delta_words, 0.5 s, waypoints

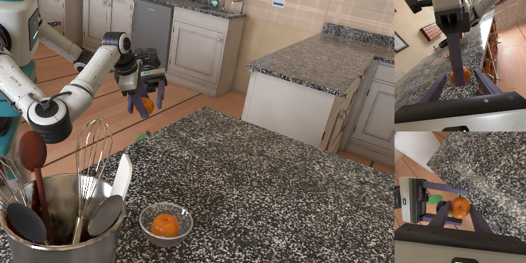R -101 491 1128, 32 86 40, 8 40 -91, 58. L -102 491 1127, 6 32 -94, -94 33 6, 86. Camera 1527, 6 44 89, 99 -14 0

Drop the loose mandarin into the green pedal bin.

R right 0 close 3 L right 0 tipaway 0 close 8
